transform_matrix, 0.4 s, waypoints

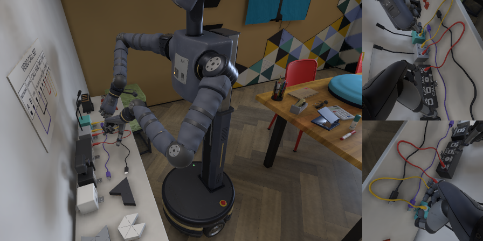R 462 -275 77, 36 -55 -75, 47 80 -37, 11, tips 17 28 107, 17 66 108, 7 44 74, -10 40 66, -21 39 59. L 485 -24 97, 56 20 -81, -34 94 0, 72, tips 15 12 123, 15 -106 124, 6 -44 74, -10 -40 66, -22 -39 59. Base. Camera 523 799 710, -37 -74 -57, -89 46 -2
right matrix: -0.809 0.466 0.358 0.462 0.217 0.803 -0.555 -0.275 -0.546 -0.371 -0.751 0.077; gripper: 0.011; thumb: 0.017 0.028 0.107; index: 0.017 0.066 0.108; middle: 0.007 0.044 0.074; ring: -0.010 0.040 0.066; little: -0.021 0.039 0.059
left matrix: -0.757 -0.340 0.558 0.485 -0.276 0.941 0.198 -0.024 -0.592 -0.004 -0.806 0.097; gripper: 0.072; thumb: 0.015 0.012 0.123; index: 0.015 -0.106 0.124; middle: 0.006 -0.044 0.074; ring: -0.010 -0.040 0.066; little: -0.022 -0.039 0.059
base: 0.000 0.000 0.000

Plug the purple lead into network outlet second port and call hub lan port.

right gripper: 0.063; thumb: 0.017 -0.010 0.123; index: 0.015 0.105 0.124; little: -0.021 0.040 0.059
left little: -0.021 -0.039 0.059
